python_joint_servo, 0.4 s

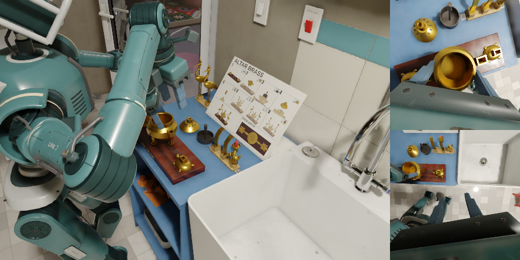R joints 123 62 -79 116 -65 103 32, 364 -233 423, 25 14 -96, 50 -87 0, 45. L joints 61 39 -69 129 -126 97 65, 394 102 144, 34 -9 -94, -27 -96 0, 91. Torso joints 428. Base. Camera 216 -840 786, 26 77 -59, 95 -31 2
right.servo_j([2.154, 1.075, -1.385, 2.027, -1.127, 1.800, 0.552])
right.gripper.move(0.045)
left.servo_j([1.063, 0.679, -1.206, 2.259, -2.199, 1.693, 1.126])
left.gripper.move(0.091)
torso.move(0.428)
base.move(0.000, 0.000, 0.000)

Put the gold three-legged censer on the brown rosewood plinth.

left.servo_j([1.058, 0.679, -1.212, 2.254, -2.207, 1.688, 1.124])
left.gripper.move(0.110)
